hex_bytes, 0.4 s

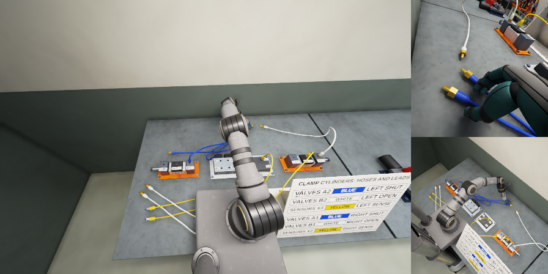R 249 676 584, 20 93 32, 77 6 -64, 31, tips 13 18 105, 20 61 105, 5 64 105. Base. Camera 1543, 0 81 59, 100 0 0

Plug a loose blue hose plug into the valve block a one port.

8687E285F800800800A0E8008008008008008008037D9800800800800
